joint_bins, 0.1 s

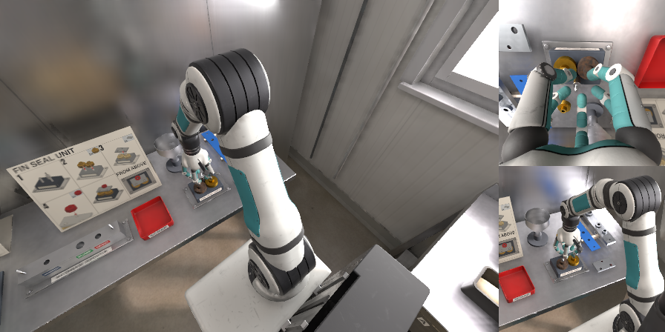R joints 3 23 115 0 43 -35, 533 -28 142, -1 0 -100, 85 53 -1, 36, tips 0 -28 146, 26 -9 145, 15 20 146, -15 20 146, -26 -9 146. Torso joints 789. Camera 2 139 831, 49 -40 -77, -63 -78 0

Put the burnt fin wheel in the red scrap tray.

126 134 127 128 123 127 67 128 128 128 128 128 128 128 128 128 128 128 128 128 128 128 128
